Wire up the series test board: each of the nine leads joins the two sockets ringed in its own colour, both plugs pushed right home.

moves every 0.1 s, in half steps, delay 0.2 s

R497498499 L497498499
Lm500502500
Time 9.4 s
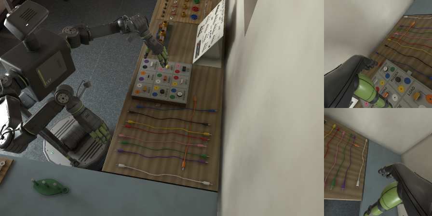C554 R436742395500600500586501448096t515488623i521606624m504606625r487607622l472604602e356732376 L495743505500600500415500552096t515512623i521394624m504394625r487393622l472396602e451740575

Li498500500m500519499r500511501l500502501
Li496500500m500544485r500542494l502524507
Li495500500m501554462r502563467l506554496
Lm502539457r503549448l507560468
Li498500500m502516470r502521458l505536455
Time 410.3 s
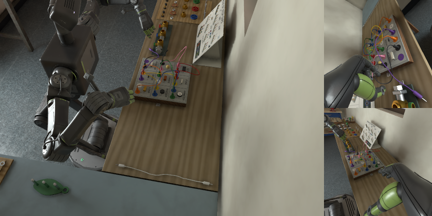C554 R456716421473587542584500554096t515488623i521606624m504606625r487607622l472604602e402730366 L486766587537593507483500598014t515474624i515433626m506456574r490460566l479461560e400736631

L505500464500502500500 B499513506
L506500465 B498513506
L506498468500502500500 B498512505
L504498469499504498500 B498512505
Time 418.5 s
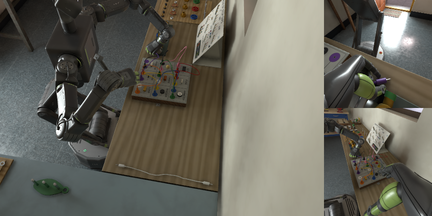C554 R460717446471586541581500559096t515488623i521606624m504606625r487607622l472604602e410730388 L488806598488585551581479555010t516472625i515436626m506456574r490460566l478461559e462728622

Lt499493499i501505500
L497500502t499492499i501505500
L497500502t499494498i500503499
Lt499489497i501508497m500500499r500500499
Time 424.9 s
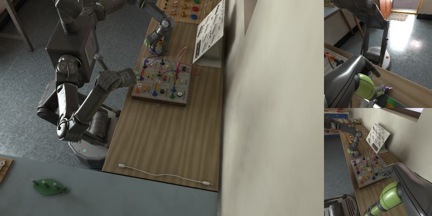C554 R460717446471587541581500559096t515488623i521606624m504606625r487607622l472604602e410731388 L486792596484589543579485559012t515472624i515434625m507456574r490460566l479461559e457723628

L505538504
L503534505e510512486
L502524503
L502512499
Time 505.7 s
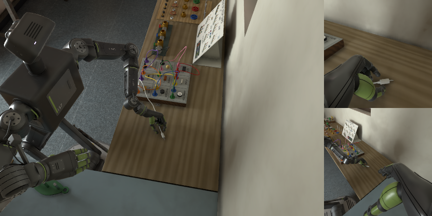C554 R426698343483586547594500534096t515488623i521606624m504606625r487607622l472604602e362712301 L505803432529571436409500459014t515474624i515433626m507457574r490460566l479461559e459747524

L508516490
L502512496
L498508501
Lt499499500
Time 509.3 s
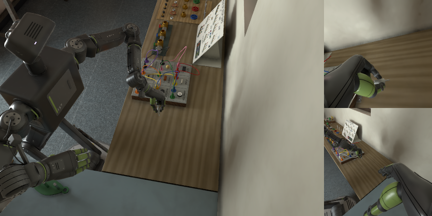C554 R426698343483586547594500534096t515488623i521606624m504606625r487607622l472604602e362712301 L501776453505597478401502484001t516465624i516443626m507455563r490457556l478459551e462720535

L492464562537512503500t502485495i503515494
L493468564536512501500t502486495i503514495
L495474567535512499500t501491498i501508498l500500499e482476523
L496480569535514499500l501500500
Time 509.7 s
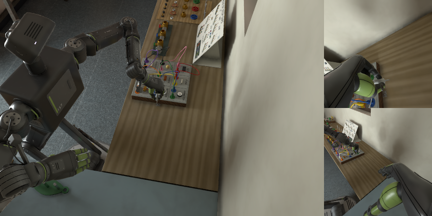C554 R426698343483586547594500534096t515488623i521606624m504606625r487607622l472604602e362712301 L499769465502600501400502493002t516466624i516443626m507455563r490457556l478459551e460716538

L496484569537514498500i500509497
L499488569536512496500m500500501
L500492571536512496500
L500498571535512495500
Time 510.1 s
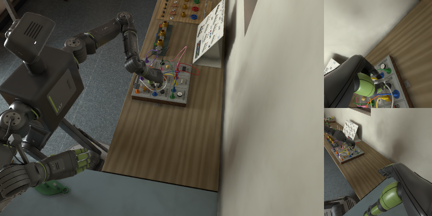C554 R426698343483586547594500534096t515488623i521606624m504606625r487607622l472604602e362712301 L499765481504596528400503504002t517466625i516442626m507455563r490457556l478459551e455712543

L502504570536514494500
L502510570535514492500
L501518568532512491500
L501524561531512492500
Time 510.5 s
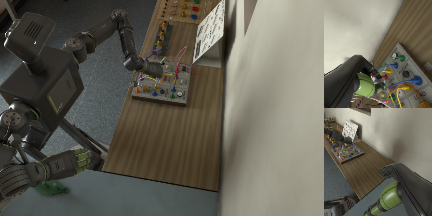C554 R426698343483586547594500534096t515488623i521606624m504606625r487607622l472604602e362712301 L499764497512585552401504516002t517466625i516442626m507455564r490457556l478458551e448712549

L502528551526510493500
L501530539519508493500
L500534533510504496500
L501536532
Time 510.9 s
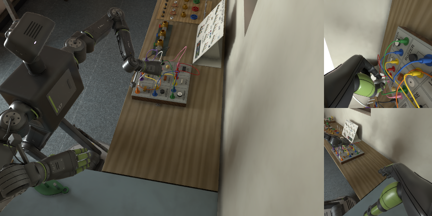C554 R426698343483587547594500534096t515488623i521606624m504606625r487607622l472604602e362712301 L500771512522570568403505525002t517466625i516442626m507455564r490457556l478458551e441713553

L502532525
L501524516
L498512508
hold
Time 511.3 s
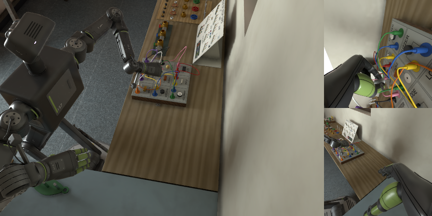C554 R426698343483587547594500534096t515488623i521606624m504606625r487607622l472604602e362712301 L501777517522569569403505526002t517466625i516442626m507455564r490457556l478458551e439713554

L497498499
hold
L498500501
L500514500499500503500
L498528501497500507500
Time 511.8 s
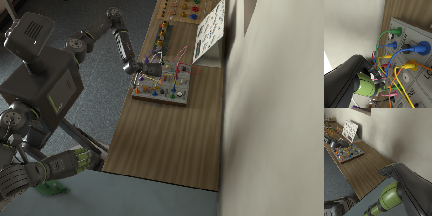C554 R426698343483587547594500534096t515488623i521606624m504606625r487607622l472604602e362712301 L501778517522569569403505526002t517466625i516442626m507455564r490457556l478458551e439713554

L499536503496500509500
L499536503496500509500
L498530501497500507500t499491497i502511497
L497522499498500504500
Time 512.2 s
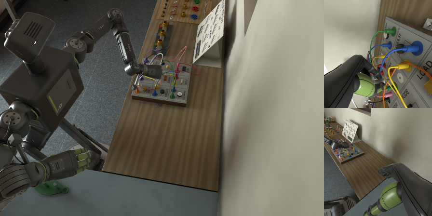C554 R426698343483587547594500534096t515488623i521606624m504606625r487607622l472604602e362712301 L501785517518572567403501525002t517466625i516442626m507455564r490457556l478458551e441715553

L497510499
L498502501
hold
hold
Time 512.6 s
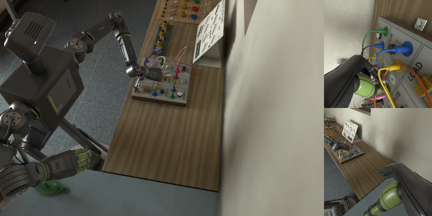C554 R427698343483587547594500534096t515488623i521606624m504606625r487607622l472604602e362712301 L501789517516573566403498525002t515466625i516443626m507455564r490457556l478458551e442715553

L498498501501500497500
L496502500502500489500i501510497r500501501
L493506500503500479500t501491498i501509497m500500501l500500501
L494508502502500480500
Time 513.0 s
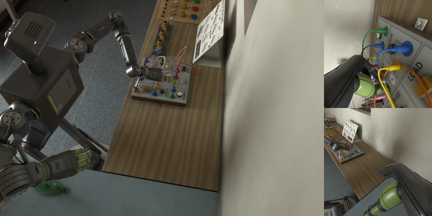C554 R427698343483587547594500534096t515488623i521606624m504606625r487607622l472604602e362712301 L501789517518572567403500525002t515466625i516443626m507455564r490457556l478458551e442715552

L496508500501500487500t501492498m500500501r500500501
L498506501m500500501l501501501
L498504501501500497500
L498504501
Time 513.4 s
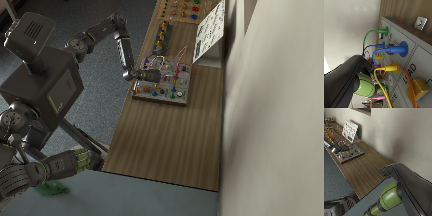C554 R426698343483587547594500534096t515488623i521606624m504606625r487607622l472604602e362712301 L500792517526568568404511526002t515467625i516443626m507455565r490458558l478459552e443718551

L498504501
hold
L499502503
L498502501
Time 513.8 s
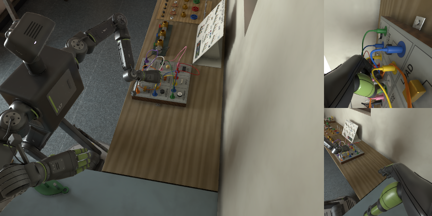C554 R427698343483587547594500534096t515488623i521606624m504606625r487607622l472604602e362712301 L500793517527568568404512525003t515467625i516443626m507455565r490458558l479460553e444718551

L496502500
Lm500501501r500501501l500500501
L497500499
L499502498t501490497i502510497
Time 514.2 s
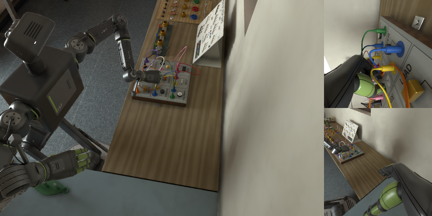C554 R426698343483586547594500534096t515488623i521606624m504606625r487607622l472604602e362712301 L500793517527568568404512525002t515467625i516443626m507456565r490458558l479460553e444719551

L500502500t501489497i502511496m500500499r499499499l500499499
L499500503t501488497i502512496m500499498r499499498
Lt502487496i502513495l500499498
Lt502486496i502515495m500499498r500499498
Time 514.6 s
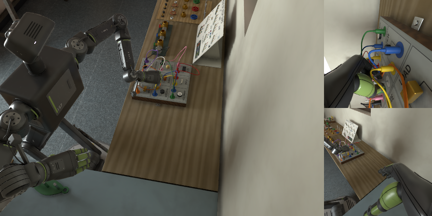C554 R426698343483586547594500534096t515488623i521606624m504606625r487607622l472604602e362712301 L500793517527568568404512525002t514466625i516443626m507456566r490458558l478459553e444719551

hold
Lt502485496
Lt502485495
Li503516494
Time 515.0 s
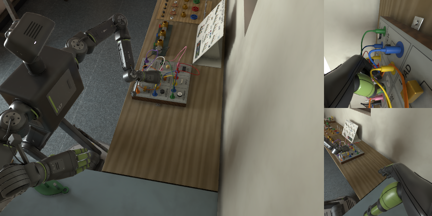C554 R426698343483586547594500534096t515488623i521606624m504606625r487607622l472604602e362712301 L500793517527568568404512526002t514466625i516443626m507455563r490457556l478458551e444719551

hold
L499500503503500508500
L500502504506500520500
L500504504506500520500
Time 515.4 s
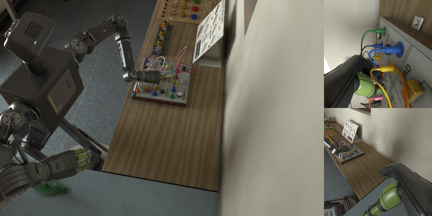C554 R426698343483586547594500534096t515488623i521606624m504606625r487607622l472604602e362712301 L500793517526568568404511526002t514466625i516443626m507455563r490457556l478458551e444719551

L499506503503500512500
hold
hold
hold
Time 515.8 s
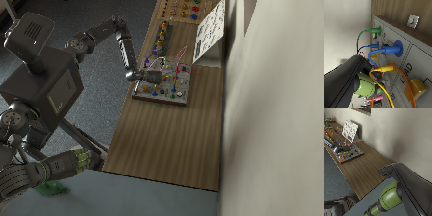C554 R426698343483586547594500534096t515488623i521606624m504606625r487607622l472604602e362712301 L501794517519569570403500526002t514465625i516443626m507455563r490457556l478458551e445718550

hold
L494506502504500500500
L493506500509500499500t502484495i503517494
L495506503503498501500
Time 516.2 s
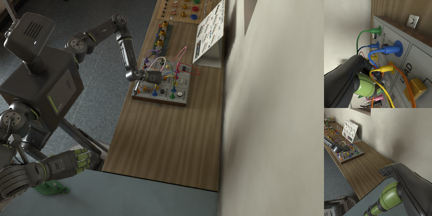C554 R426698343483586547594500534096t515488623i521606624m504606625r487607622l472604602e362712301 L501794517519568570403500526002t514465625i516443626m507455563r490457556l478458551e445718550

L497502507492498503500
L496500509486500504500
L496500509486500504500
L496502505497500502500
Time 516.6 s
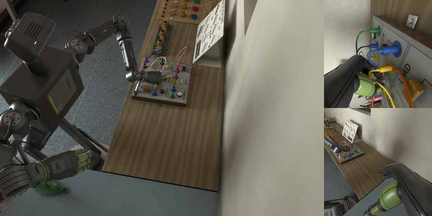C554 R427698343483586547594500534096t515488623i521606624m504606625r487607622l472604602e362712301 L501794518519570569403500526001t515465625i518442627m507455563r490457556l478458551e444718551

L496504500511500498500
L496506498517500497500
L493506497515500498500
L494504502503500501500
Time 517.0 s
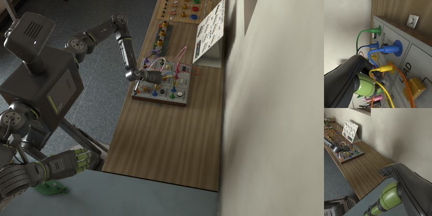C554 R426698343483586547594500534096t515488623i521606624m504606625r487607622l472604602e362712301 L501794518519568570403500526001t515465625i518442627m507455563r490457556l478458551e444718551

L497500507490498504500
L498498511484498505500
L496500509487500506500
L496502505498500501500
